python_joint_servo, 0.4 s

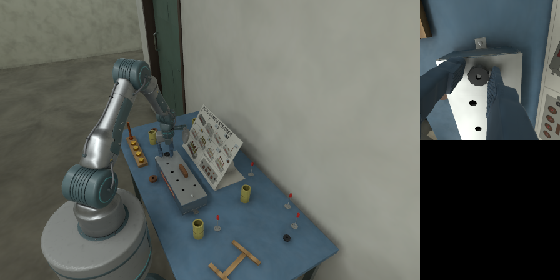R joints -45 48 101 0 30 157, 425 396 87, 1 1 -100, 93 -38 0, 39. Torso joints 271. Base. Camera 87 -681 1009, 38 70 -60, 88 -47 1
arm.servo_j([-0.787, 0.839, 1.766, 0.000, 0.526, 2.746])
arm.gripper.move(0.039)
torso.move(0.271)
base.move(0.000, 0.000, 0.000)

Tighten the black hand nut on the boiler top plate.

arm.servo_j([-0.801, 0.854, 1.725, 0.003, 0.559, 1.947])
